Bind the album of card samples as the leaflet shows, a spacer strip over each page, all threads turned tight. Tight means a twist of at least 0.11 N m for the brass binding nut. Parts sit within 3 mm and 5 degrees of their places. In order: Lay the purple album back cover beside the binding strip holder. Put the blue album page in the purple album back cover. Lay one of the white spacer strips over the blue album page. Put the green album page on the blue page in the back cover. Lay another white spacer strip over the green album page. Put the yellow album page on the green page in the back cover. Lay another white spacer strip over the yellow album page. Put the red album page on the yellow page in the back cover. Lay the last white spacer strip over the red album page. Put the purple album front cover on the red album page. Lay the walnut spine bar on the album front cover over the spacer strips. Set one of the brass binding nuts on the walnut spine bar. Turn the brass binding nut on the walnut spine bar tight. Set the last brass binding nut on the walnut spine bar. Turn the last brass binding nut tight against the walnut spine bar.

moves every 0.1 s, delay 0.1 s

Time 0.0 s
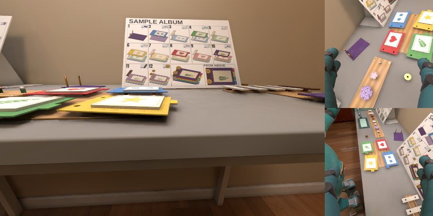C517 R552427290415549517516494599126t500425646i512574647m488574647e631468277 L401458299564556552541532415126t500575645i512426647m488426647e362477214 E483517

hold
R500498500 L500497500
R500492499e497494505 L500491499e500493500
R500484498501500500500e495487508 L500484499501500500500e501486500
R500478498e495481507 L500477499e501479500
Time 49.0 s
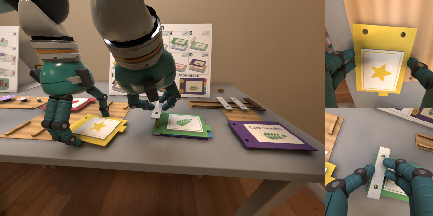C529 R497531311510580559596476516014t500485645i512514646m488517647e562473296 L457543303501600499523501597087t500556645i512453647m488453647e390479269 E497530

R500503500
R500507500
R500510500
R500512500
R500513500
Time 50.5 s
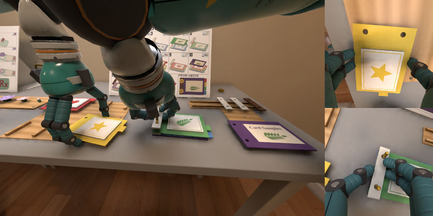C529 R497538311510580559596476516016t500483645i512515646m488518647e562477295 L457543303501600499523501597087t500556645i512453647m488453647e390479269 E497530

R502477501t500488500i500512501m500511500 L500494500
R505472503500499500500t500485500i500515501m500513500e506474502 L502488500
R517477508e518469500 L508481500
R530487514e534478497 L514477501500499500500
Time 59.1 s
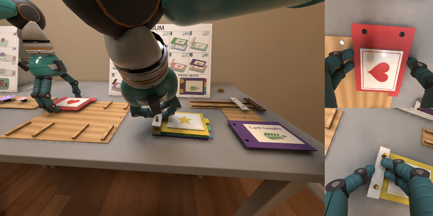C529 R497537311507580560596479518012t500485645i512511646m488516647e563476295 L417543337500600500507500600087t500556646i512452647m488451647e388477268 E497530

Rt500501500m500499500 L501495500
R500499500t500499500i500501500m500501500 L502490499
Rt500498500i500503500m500502500 L509483497m500504500
R500498500t500496500i500504500m500503500 L519478494
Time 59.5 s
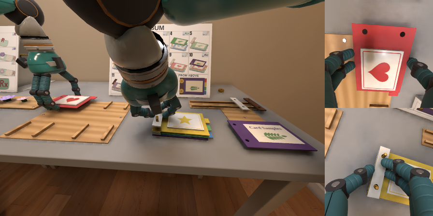C529 R497536311507580560596479518014t500484646i512512646m488517647e563476295 L417540336500600500507500600087t500556646i512453647m488452647e388476268 E497530

R500493500t500495500i500505500m500504500 L531477491500501500500
R500486500t500488500i500514501m500511500 L540479488
R501478501499499500500t500481500i500521501m500519500 L545484487
R505473503498497500500t500476500i500526501m500525500 L547490487
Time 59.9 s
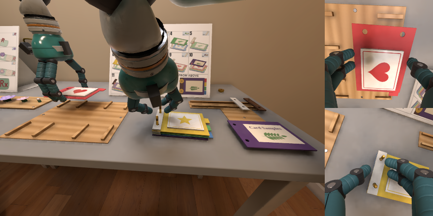C529 R497532311506580560596479518030t500475646i512521646m488524647e564474295 L432531332500600500508500600087t500556646i512453647m488452647e389472269 E497530

R518477507496491499500t500473500i500529500m500527500 L547495486e516498512
R532486512494484499500t500473500i500529500m500528500 L548499485500501500500e518499513
R544494516492478499500t500480500i500524499m500522499 L549500485e521502514
R550500518490473499500t500487499m500513499 L549501485e524504515
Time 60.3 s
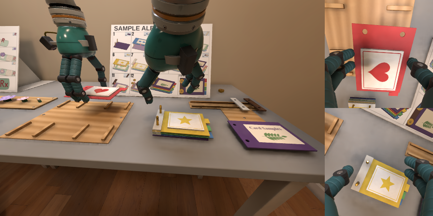C530 R513525310495585552589480541101t500441646i512558647m488560648e589466286 L459531319500600500509500600087t500556646i512453647m488452647e402474271 E497530

R551500519491471500500t500492499 L549500486
R550500519493471501500 L547501486500501499500
R547500518494472502500 L544501486
R543500517496474503500t500499500 L542500487
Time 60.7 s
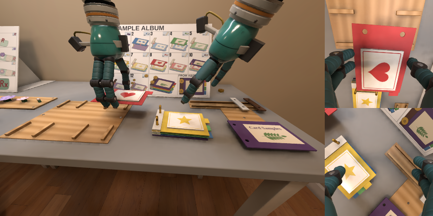C529 R528524323477590538567487573114t500434645i512564646m488564647e609460279 L474529319500600500510500599087t500556646i512453647m488452647e407474281 E497530

R541501516497475503500 L540501488
R541503516498475504500t500501500 L539500489500501500500
R540505516499475505500 L539500489
R539512516500475506500e510524490 L541501487
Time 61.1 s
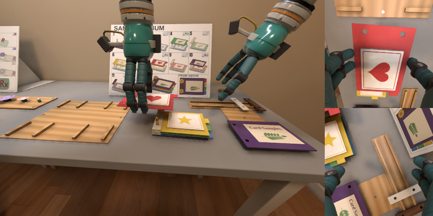C529 R549525330459589520532493594114t500434645i512564646m488565647e623460265 L494529313500600500511500599087t500556646i512453647m488452647e424475286 E497530

R539520515500474507500e505533496 L541501487
R537525513500478506500e500530501 L534504490
R532524512501483505500e496523504 L525508493
R520519508502490503500 L513509496
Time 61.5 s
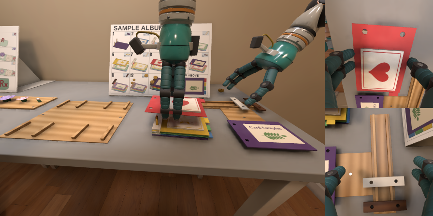C529 R564534336447584505501495600113t500434645i512564646m488565647e623473265 L509531308500600500511500599087t500556646i512453647m488452647e436476288 E497530

R509512504 L504508498
R502507501
L500502500
hold
